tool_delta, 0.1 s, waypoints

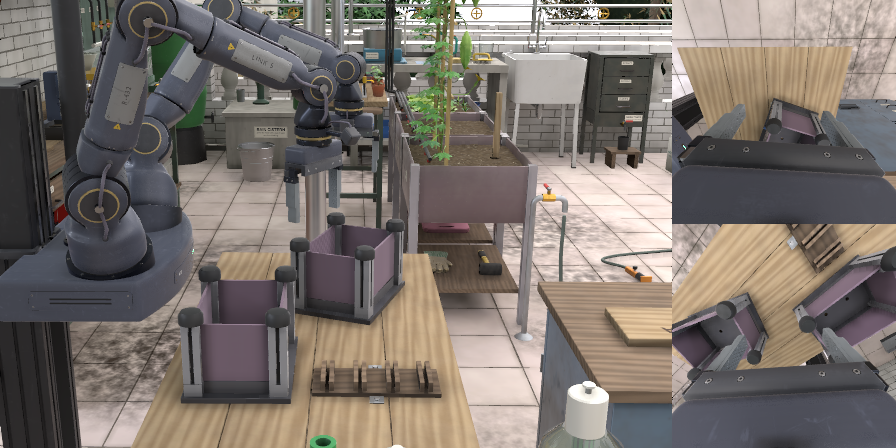R -38 410 1443, 1 100 0, -59 0 -81, 110. L 29 426 1857, 0 100 0, 99 0 -11, 110. Base. Camera 673, 0 29 96, 100 0 0

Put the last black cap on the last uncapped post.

done
